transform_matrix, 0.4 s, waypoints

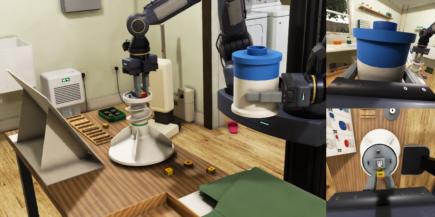R 484 -198 979, 0 0 -100, -100 -8 0, 19. L 461 269 1091, 73 -68 0, -68 -73 0, 98. Base. Camera 1086 877 1356, -50 -80 -34, -83 55 -5
right matrix: 0.080 -0.997 0.000 0.484 -0.997 -0.080 -0.001 -0.198 0.001 0.000 -1.000 0.979; gripper: 0.019
left matrix: 0.003 -0.682 0.732 0.461 -0.001 -0.732 -0.682 0.269 1.000 0.001 -0.003 1.091; gripper: 0.098
base: 0.000 0.000 0.000

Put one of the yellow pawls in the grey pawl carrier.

right matrix: 0.088 -0.996 -0.002 0.484 -0.996 -0.088 -0.001 -0.199 0.001 0.002 -1.000 0.983; gripper: 0.030
left matrix: 0.002 -0.682 0.732 0.461 -0.001 -0.732 -0.682 0.269 1.000 0.001 -0.002 1.091; gripper: 0.088
